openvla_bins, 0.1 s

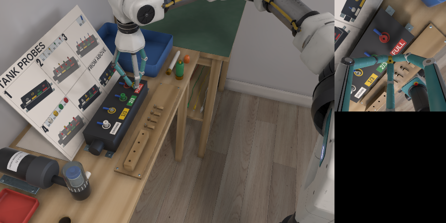R -109 -91 951, -1 68 73, 98 14 -11, 9, tips 0 -11 199, 9 6 199, -8 5 199. Base. Camera 741, 1 -68 -73

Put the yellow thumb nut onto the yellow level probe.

122 133 124 128 120 119 0 128 128 128 128 128 128 128 128 128 128 128 128
